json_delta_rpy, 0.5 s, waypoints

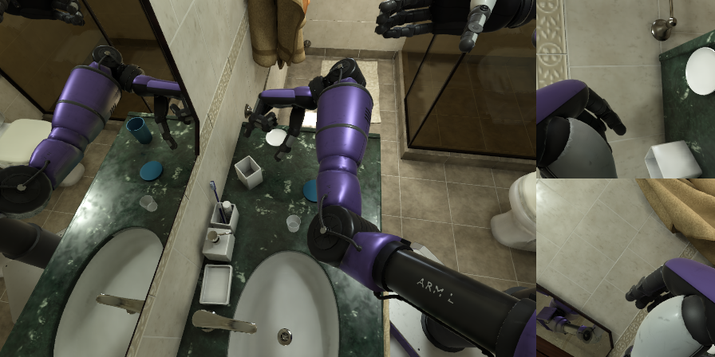R 669 -5 538, -12 99 0, 99 12 -3, 168, tips 26 -18 216, 37 182 218, 7 183 219, -22 184 213, -49 181 180. L 878 330 161, -14 74 -66, -98 -20 -1, 80, tips 27 -9 218, 27 -155 220, 11 -76 130, -17 -70 116, -37 -68 104. Camera 347 611 950, 44 -23 -87, -57 -82 -7

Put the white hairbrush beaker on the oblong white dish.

{"right": {"position": {"x": -0.3, "y": 0.9, "z": 0.0}, "rotation": {"roll": 0.0, "pitch": -0.1, "yaw": 0.2}, "thumb": {"thumb_x": -0.1, "thumb_y": 0.0, "thumb_z": 0.0}}, "left": {"position": {"x": 4.6, "y": 13.9, "z": -24.2}, "rotation": {"roll": 4.0, "pitch": 1.2, "yaw": -2.7}, "grip": 0.48, "thumb": {"thumb_x": 0.0, "thumb_y": 0.2, "thumb_z": 0.0}, "index": {"index_x": 0.0, "index_y": -0.2, "index_z": 0.0}, "middle": {"middle_x": 0.0, "middle_y": 0.0, "middle_z": 0.1}, "ring": {"ring_x": -0.1, "ring_y": 0.0, "ring_z": 0.2}, "little": {"little_x": 0.1, "little_y": 0.2, "little_z": -0.9}}}
